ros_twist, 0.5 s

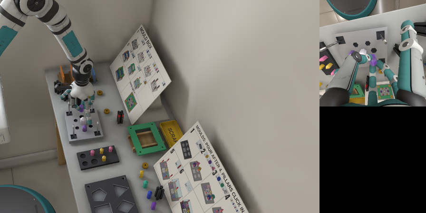R 470 155 94, -1 -1 -100, 91 42 -1, 14, tips 0 -15 146, 97 -32 142, 9 13 146, -9 11 146, -97 -31 142. Base. Camera 204 -952 1335, 36 60 -72, 92 -36 15

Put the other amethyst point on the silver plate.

twist: {linear: {x: 0.001, y: 0.005, z: -0.059}, angular: {x: 0.00, y: -0.01, z: 0.04}}
gripper: {position: 0.000}
thumb: {thumb_x: 0.000, thumb_y: -0.011, thumb_z: 0.005}
index: {index_x: 0.000, index_y: 0.000, index_z: 0.000}
middle: {middle_x: 0.006, middle_y: 0.004, middle_z: 0.004}
ring: {ring_x: -0.006, ring_y: 0.008, ring_z: 0.006}
little: {little_x: 0.000, little_y: 0.000, little_z: 0.000}
cmd_vel: {linear: {x: 0.000, y: 0.000}, angular: {z: 0.000}}
